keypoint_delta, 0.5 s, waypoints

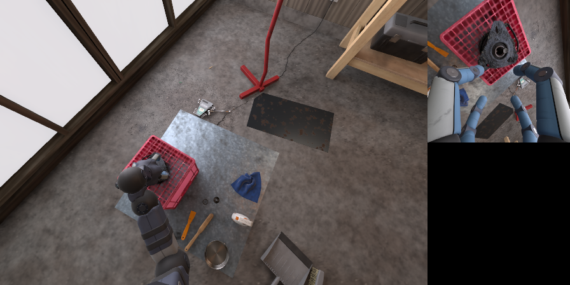R -255 684 143, -14 94 31, 36 -24 90, 76, tips 0 -46 146, 46 0 147, 0 46 147, -46 0 147. Base. Camera 1213, 0 93 36, 100 0 0

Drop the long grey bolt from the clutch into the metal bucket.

R485518506502496508493503488t500507500i493500500m500493500r507500500 B500500500
